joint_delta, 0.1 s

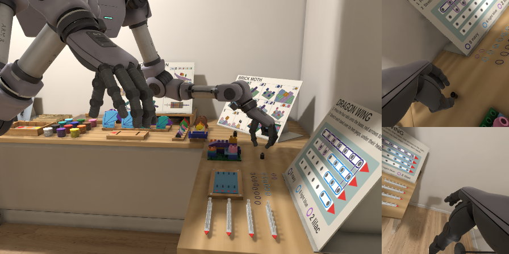R joints 7 24 133 21 -101 16, 451 -330 308, 0 0 -100, 100 0 0, 96, tips 15 -12 123, 26 105 124, 5 106 125, -16 106 122, -40 102 103. L joints 1 20 91 19 -55 1, 490 401 59, -1 1 -100, -100 -1 1, 29, tips 15 -24 125, 22 -68 125, 5 -68 125, -11 -39 66, -27 -38 60. Torso joints 633. Base. Camera 797 -720 414, -46 85 -25, 88 48 -1

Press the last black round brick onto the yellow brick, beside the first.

Rt500500500i500500500m500500500r500500500 L501500494508505488496t500497500i500501500m500502500r500499499l500500499 B500500500
